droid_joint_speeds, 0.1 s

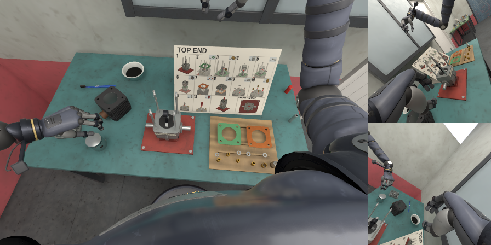R joints 42 36 1 113 86 -92 -17, 499 -203 483, 21 36 -91, 46 78 42, 26, tips 15 27 124, 24 67 126, 6 68 125, -10 40 66, -21 39 59. L joints 25 71 -51 110 129 -39 -79, 419 198 213, 11 -41 -91, -24 87 -42, 24, tips 15 -27 124, 24 -66 125, 6 -66 125, -10 -40 66, -21 -39 60. Torso joints 769. Base. Head -16 63. Camera 111 -18 732, 43 -12 -89, -27 -96 0

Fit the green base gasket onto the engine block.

[0.02, -0.01, -0.02, -0.01, -0.01, 0.00, 0.01, 0.73, 0.000, 0.000, 0.000, 0.000, 0.000, 0.000, 0.000, 0.000, 0.000, 0.000, 0.000, 0.000, 0.000, 0.000, 0.000, 0.00, 0.00, 0.00, 0.00, 0.00, 0.00, -0.01, 0.75, 0.000, 0.000, 0.000, 0.000, 0.000, 0.000, 0.000, 0.000, 0.000, 0.000, 0.000, 0.000, 0.000, 0.000, 0.000, 0.000, 0.000, 0.000, -0.39, 0.00, 0.00]
